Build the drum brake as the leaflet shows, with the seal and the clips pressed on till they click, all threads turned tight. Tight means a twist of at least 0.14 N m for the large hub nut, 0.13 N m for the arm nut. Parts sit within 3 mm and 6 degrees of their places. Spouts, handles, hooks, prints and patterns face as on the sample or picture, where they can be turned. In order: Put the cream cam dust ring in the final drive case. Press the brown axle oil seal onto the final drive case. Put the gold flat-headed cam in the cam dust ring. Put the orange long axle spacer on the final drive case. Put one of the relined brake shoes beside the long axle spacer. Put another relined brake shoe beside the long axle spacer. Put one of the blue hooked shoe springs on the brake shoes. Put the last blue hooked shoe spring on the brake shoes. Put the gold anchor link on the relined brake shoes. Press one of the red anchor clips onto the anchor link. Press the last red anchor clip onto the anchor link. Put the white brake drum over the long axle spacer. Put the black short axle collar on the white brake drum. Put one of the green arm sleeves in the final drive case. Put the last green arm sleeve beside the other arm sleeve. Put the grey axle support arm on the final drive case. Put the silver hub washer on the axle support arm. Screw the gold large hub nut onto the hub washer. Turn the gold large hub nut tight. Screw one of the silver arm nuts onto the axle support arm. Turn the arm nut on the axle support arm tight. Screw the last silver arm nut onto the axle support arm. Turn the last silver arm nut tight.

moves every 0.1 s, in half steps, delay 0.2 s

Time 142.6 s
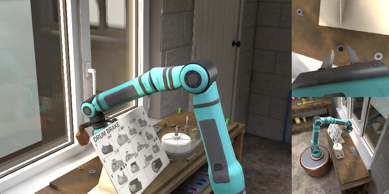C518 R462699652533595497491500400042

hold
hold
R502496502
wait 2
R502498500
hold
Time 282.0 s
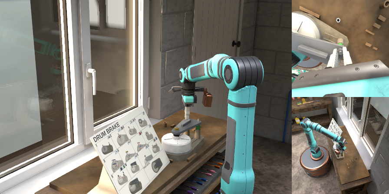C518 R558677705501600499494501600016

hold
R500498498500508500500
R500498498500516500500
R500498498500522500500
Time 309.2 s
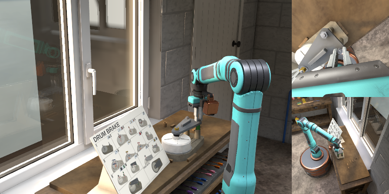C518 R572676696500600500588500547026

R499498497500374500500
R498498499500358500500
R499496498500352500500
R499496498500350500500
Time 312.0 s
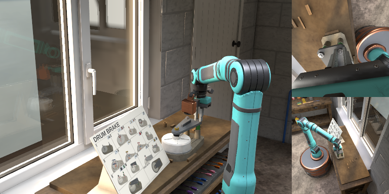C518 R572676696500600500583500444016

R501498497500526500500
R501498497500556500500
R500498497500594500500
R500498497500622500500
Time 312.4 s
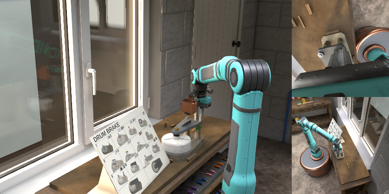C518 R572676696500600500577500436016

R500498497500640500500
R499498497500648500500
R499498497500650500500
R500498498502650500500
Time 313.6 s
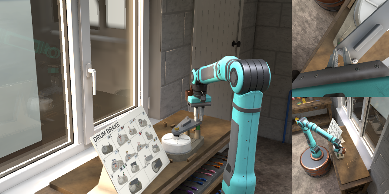C518 R572676696500600500400500493016

R500498498500652500500
R499498498500652500500
R501498497500652500500
R500498497500652500500
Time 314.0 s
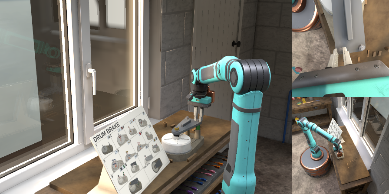C518 R572676696500600500428500569016

R499498497501652498500
R499498497501652498500
R500498498500652500500
R500498498500652500500
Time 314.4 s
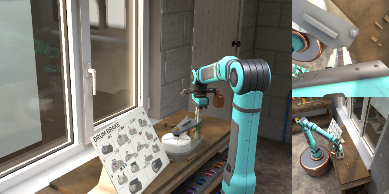C518 R572676696500600500513500599016

R500498498500650500500
R499498498500628500500
R500498497500598500500
R500498497500562500500
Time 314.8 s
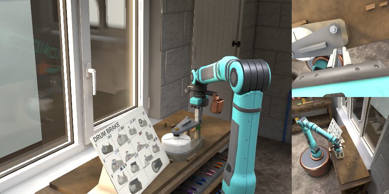C518 R572676696501600500574500567016

hold
hold
hold
hold
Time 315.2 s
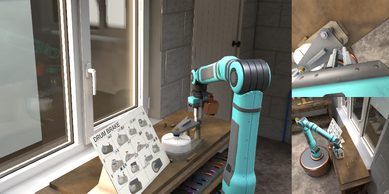C518 R572676696501600500589499545016

hold
R499498497500472500510
R499498497500440500508
R501496498499400502500
R501496498499374502500
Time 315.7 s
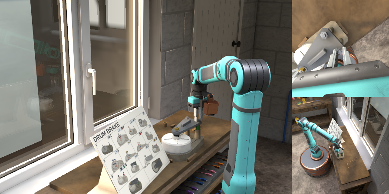C518 R572676696501600500586500551026

R501496498500358500500
R500498497500352500500
R499498498500350500500
R499498498500348500500
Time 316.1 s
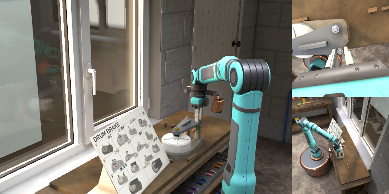C518 R572676696500600499526500596024

R500498498500348502500
R500498498500348502500
R501496496500348500500
R499496497502348501500
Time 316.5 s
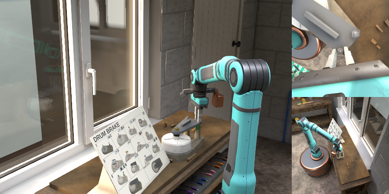C518 R572676696500600499446501584024

R500496497501348501500
R501498497501348502500
R501498497500348500500
R502498498500348500500
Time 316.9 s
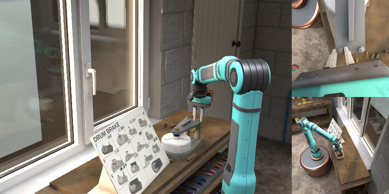C518 R572676696500600500404500527024

R500498498500348500500
R500498498500348502500
R502498496499348502500
R501496496499348502500
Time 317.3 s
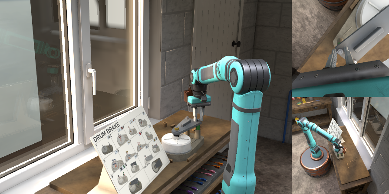C518 R572676696501600500421500438024

R500496497500348500500
R501496497500348500500
R501498498500348500500
R502498498500348500500
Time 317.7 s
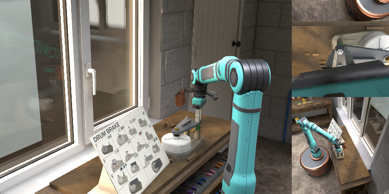C518 R572676696500600500483500402024

R500498498500352500500
R501498498500376500500
R499498497498406499476
R500498497499442499500
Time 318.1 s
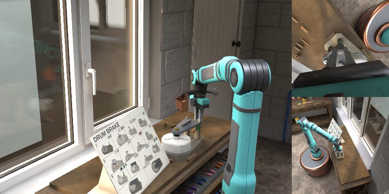C518 R572676696500600500560500420024

hold
R500498497500488500500
R501498497500500500500
R501498497500526500500
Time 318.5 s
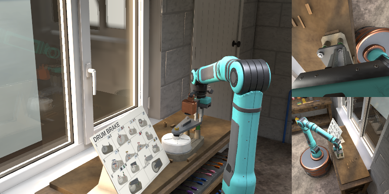C518 R572676696500600500583500444016

R501498497500556500500
R500498497500594500500
R500498497500622500500
R500498497500640500500
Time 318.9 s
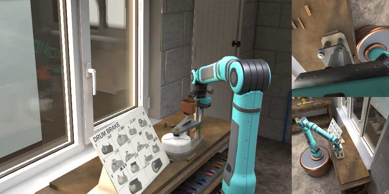C518 R572676696500600500573500431016

R499498497500648500500
R501498498500650500500
R500498498502652500500
R500498498502652500500
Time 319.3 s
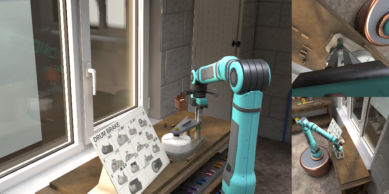C518 R572676696500600499506499400016

R499498496502652500500
R501498497502652499500
R500498497502652499500
R500498497501652498500
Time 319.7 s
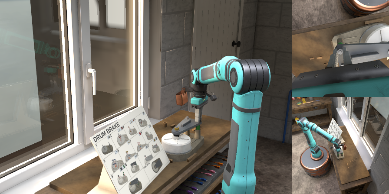C518 R572676696500600500430500428016

R499498497501652498500
R499498496501652498500
R500498496500652498500
R499498496500652500500
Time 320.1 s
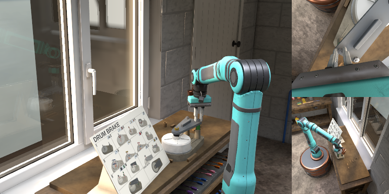C518 R572676696500600500400500503016

R499498496500652500500
R498498497500652500500
R500498497500652500500
R499498497500652500500
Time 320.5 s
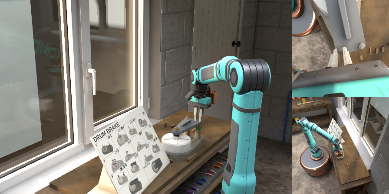C518 R572676696500600500435500576016

R499498497500652500500
R498498498500652500500
R498498498500652500500
R500498498500650500500
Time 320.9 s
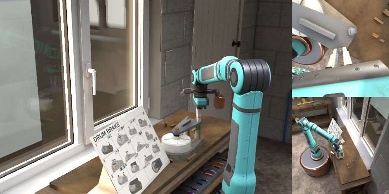C518 R572676696500600500523500597016

R499498498500628500500
R499498498500598500500
R499498499500560500500
R498496499500532500500
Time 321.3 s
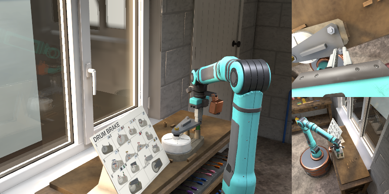C518 R572676696500600500579500562016

hold
hold
hold
hold
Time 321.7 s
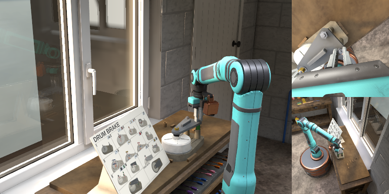C518 R572676696501600500590500545016

R501498498500500500500
hold
hold
hold
R501498498500500500500
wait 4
R501498498500470500510
R499496497499440502507
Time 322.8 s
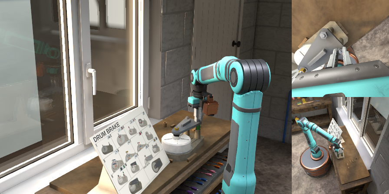C518 R572676696501600500590499544016

R498496499499402502500
R498496499500378500500
R500498497500364500500
R500498497500358500500
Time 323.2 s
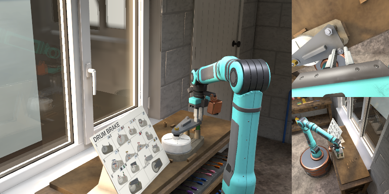C518 R572676696500600499563500577023

R501498497500356500500
R499498498501354502500
R500498498500354502500
R500498498500354500500
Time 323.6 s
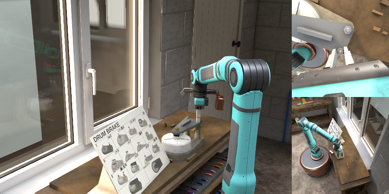C518 R572676696500600499490501600023

R501496498500354500500
R499496497502354501500
R500496497502354501500
R500498497501354502500
